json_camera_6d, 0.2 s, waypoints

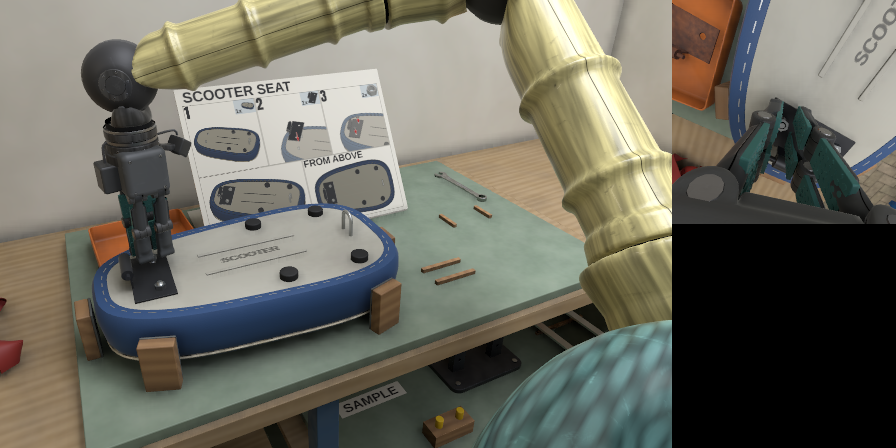R -261 27 746, -1 88 47, 61 38 -69, 15. Camera 521, 0 -88 -47
{"arm": {"position": [-0.261, 0.027, 0.746], "rotation": [0.789, -0.281, 0.546, 0.614, 0.376, -0.694], "gripper": 0.015}}

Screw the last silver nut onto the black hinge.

{"arm": {"position": [-0.261, 0.028, 0.746], "rotation": [0.429, -0.418, 0.801, 0.903, 0.211, -0.374], "gripper": 0.015}}
